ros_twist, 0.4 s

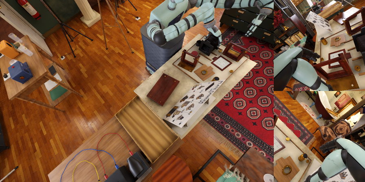R 563 -97 338, 0 0 -100, 100 0 0, 81, tips 13 -10 103, 18 89 104, 3 90 105. L 650 257 220, -16 -14 -98, -40 91 -6, 81, tips 13 10 103, 20 -89 104, 5 -90 105. Base. Camera 806 -795 1037, -43 13 -89, 64 74 -20

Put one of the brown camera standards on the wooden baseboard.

right_twist: {linear: {x: 0.000, y: -0.002, z: 0.000}, angular: {x: 0.00, y: 0.00, z: 0.00}}
right_gripper: {position: 0.081}
right_thumb: {thumb_x: 0.000, thumb_y: 0.000, thumb_z: 0.000}
right_index: {index_x: 0.000, index_y: 0.000, index_z: 0.000}
right_middle: {middle_x: 0.000, middle_y: 0.000, middle_z: 0.000}
left_twist: {linear: {x: 0.059, y: -0.152, z: 0.076}, angular: {x: 0.18, y: -0.34, z: -0.78}}
left_gripper: {position: 0.081}
left_thumb: {thumb_x: 0.000, thumb_y: 0.000, thumb_z: 0.000}
left_index: {index_x: 0.000, index_y: 0.000, index_z: 0.000}
left_middle: {middle_x: 0.000, middle_y: 0.000, middle_z: 0.000}
cmd_vel: {linear: {x: 0.000, y: 0.000}, angular: {z: 0.000}}
